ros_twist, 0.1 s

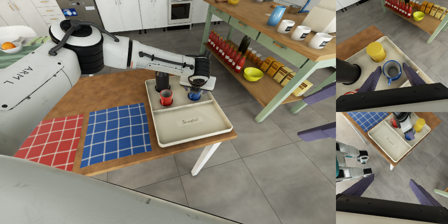R 413 -276 226, 12 28 -95, 92 -39 0, 128. L 645 4 49, 59 -2 -81, -4 -100 -1, 77. Base. Head 14 52. Camera 144 19 479, 60 15 -78, 25 -97 0

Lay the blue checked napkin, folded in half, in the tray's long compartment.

right_twist: {linear: {x: 0.000, y: 0.000, z: 0.000}, angular: {x: 0.00, y: 0.00, z: 0.00}}
right_gripper: {position: 0.127}
left_twist: {linear: {x: -0.125, y: 0.020, z: 0.169}, angular: {x: 0.02, y: 0.03, z: -0.18}}
left_gripper: {position: 0.047}
cmd_vel: {linear: {x: 0.000, y: 0.000}, angular: {z: 0.00}}
head: {pan: 0.00, tilt: 0.00}
